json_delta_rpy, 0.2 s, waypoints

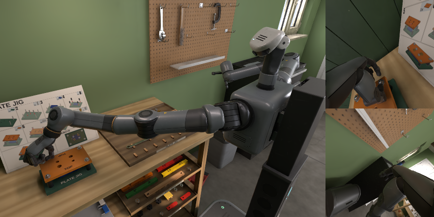R 475 -470 140, -5 -36 -93, 49 -82 29, 96, tips 17 -13 122, 29 106 123, 6 107 125, -18 107 121. L 567 774 74, 0 5 -100, -1 -100 -5, 12, tips 17 -26 107, 26 -66 109, 6 -43 74, -13 -40 66. Base. Camera -226 828 687, 64 -59 -49, -67 -74 1

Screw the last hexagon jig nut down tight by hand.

{"right": {"position": {"x": 0.0, "y": -0.3, "z": -0.2}, "thumb": {"thumb_x": 0.0, "thumb_y": 0.1, "thumb_z": 0.0}, "index": {"index_x": 0.0, "index_y": -0.1, "index_z": 0.0}, "middle": {"middle_x": 0.0, "middle_y": -0.1, "middle_z": 0.0}, "ring": {"ring_x": 0.0, "ring_y": -0.1, "ring_z": 0.0}}, "left": {"position": {"x": 1.6, "y": -3.2, "z": -1.2}, "rotation": {"roll": 0.0, "pitch": 0.0, "yaw": 3.0}, "grip": 0.12, "thumb": {"thumb_x": 0.1, "thumb_y": 0.2, "thumb_z": 0.0}, "index": {"index_x": 0.1, "index_y": 0.3, "index_z": 0.5}, "middle": {"middle_x": 0.0, "middle_y": 0.0, "middle_z": 0.1}, "ring": {"ring_x": -0.2, "ring_y": -0.5, "ring_z": -0.7}}}
